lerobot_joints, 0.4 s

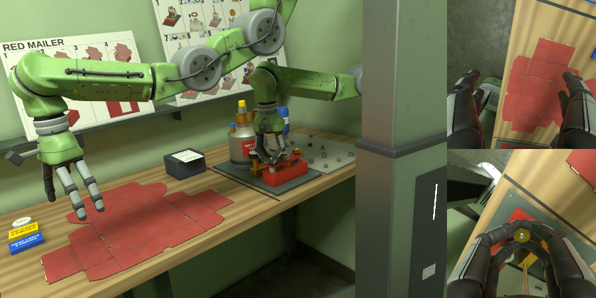R joints -71 8 13 85 131 134 155, 216 203 86, 0 0 -100, 68 73 0, 0, tips 19 -6 146, 18 5 146, -18 7 146, -18 -5 145. L joints 91 34 25 43 135 127 -113, 73 764 179, 0 0 -100, 92 40 0, 126, tips 18 74 147, 18 -74 147, -18 -74 147, -18 74 147. Torso joints 823. Base. Camera -633 701 458, 88 -35 -31, -41 -91 -12
{"right_j1.pos": -71.1, "right_j2.pos": 8.0, "right_j3.pos": 12.8, "right_j4.pos": 84.9, "right_j5.pos": 130.6, "right_j6.pos": 133.9, "right_j7.pos": 154.7, "right_grip.pos": 0, "right_thumb_x.pos": 18.7, "right_thumb_y.pos": -6.0, "right_thumb_z.pos": 145.8, "right_index_x.pos": 18.4, "right_index_y.pos": 5.4, "right_index_z.pos": 145.7, "right_middle_x.pos": -18.4, "right_middle_y.pos": 6.9, "right_middle_z.pos": 145.8, "right_ring_x.pos": -18.4, "right_ring_y.pos": -4.8, "right_ring_z.pos": 145.2, "left_j1.pos": 90.8, "left_j2.pos": 34.2, "left_j3.pos": 24.8, "left_j4.pos": 42.7, "left_j5.pos": 134.9, "left_j6.pos": 127.1, "left_j7.pos": -112.6, "left_grip.pos": 100, "left_thumb_x.pos": 18.4, "left_thumb_y.pos": 74.0, "left_thumb_z.pos": 146.6, "left_index_x.pos": 18.4, "left_index_y.pos": -74.1, "left_index_z.pos": 146.5, "left_middle_x.pos": -18.4, "left_middle_y.pos": -74.1, "left_middle_z.pos": 146.5, "left_ring_x.pos": -18.4, "left_ring_y.pos": 74.1, "left_ring_z.pos": 146.5, "t1.pos": 822.9, "forward.pos": 0.0, "left.pos": 0.0, "turn_left.pos": 0.0}

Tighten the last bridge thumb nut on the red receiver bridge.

{"right_j1.pos": -71.2, "right_j2.pos": 8.5, "right_j3.pos": 11.9, "right_j4.pos": 85.5, "right_j5.pos": 130.2, "right_j6.pos": 134.5, "right_j7.pos": 167.0, "right_grip.pos": 0, "right_thumb_x.pos": 18.3, "right_thumb_y.pos": -3.1, "right_thumb_z.pos": 144.4, "right_index_x.pos": 18.4, "right_index_y.pos": 0.5, "right_index_z.pos": 142.9, "right_middle_x.pos": -18.4, "right_middle_y.pos": 1.0, "right_middle_z.pos": 143.0, "right_ring_x.pos": -18.4, "right_ring_y.pos": -1.0, "right_ring_z.pos": 142.9, "left_j1.pos": 90.8, "left_j2.pos": 34.3, "left_j3.pos": 24.7, "left_j4.pos": 42.7, "left_j5.pos": 134.9, "left_j6.pos": 127.0, "left_j7.pos": -112.6, "left_grip.pos": 100, "left_thumb_x.pos": 18.4, "left_thumb_y.pos": 74.0, "left_thumb_z.pos": 146.6, "left_index_x.pos": 18.4, "left_index_y.pos": -74.1, "left_index_z.pos": 146.5, "left_middle_x.pos": -18.4, "left_middle_y.pos": -74.1, "left_middle_z.pos": 146.5, "left_ring_x.pos": -18.4, "left_ring_y.pos": 74.1, "left_ring_z.pos": 146.5, "t1.pos": 823.0, "forward.pos": 0.0, "left.pos": 0.0, "turn_left.pos": 0.0}
